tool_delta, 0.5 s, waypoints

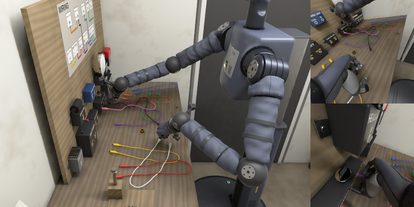R -272 743 1273, -42 91 -1, -8 -2 100, 0, tips 14 40 105, 18 61 107, 6 45 63, -10 43 56, -22 42 51. L 81 732 936, 22 94 26, 76 0 -65, 15, tips 17 -25 107, 17 -68 108, 6 -43 74, -10 -40 66, -21 -39 59. Base. Camera 781, 1 51 86, 100 -1 0

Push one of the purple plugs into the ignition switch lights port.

R494498497501501499500t506517489i504483490m500500500r500500500l500500500 L499499500500500500500t501500500i500499500m500500499l500500500 B500500501
